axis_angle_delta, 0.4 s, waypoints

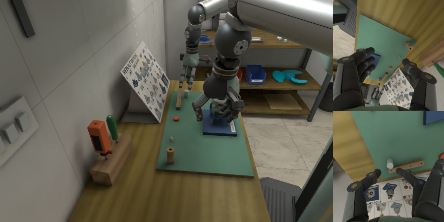R 616 -69 964, 3 0 -100, -9 100 0, 34, tips 0 -26 145, 23 102 130, 0 25 147, -23 103 129. L 399 358 1090, 12 -14 -98, 81 59 1, 64, tips 0 42 145, 23 -40 146, 0 -40 147, -23 -40 146. Base. Camera 309 859 1459, 36 -73 -58, -91 -41 -4

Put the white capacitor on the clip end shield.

right position: 1.7 0.7 -3.9; rotation: -0.01 0.15 -0.99 12.4; gripper: 3.4; thumb: 0.0 0.0 0.0; index: 0.0 0.2 -0.1; middle: 0.0 0.0 0.1; ring: 0.0 0.0 0.0
left position: -6.6 -3.7 -0.5; rotation: -0.01 0.09 -1.00 10.3; gripper: 6.4; thumb: 0.0 0.0 0.0; index: 0.0 0.0 0.0; middle: 0.0 0.0 0.0; ring: 0.0 0.0 0.0
base: 0.0 0.0 0.0
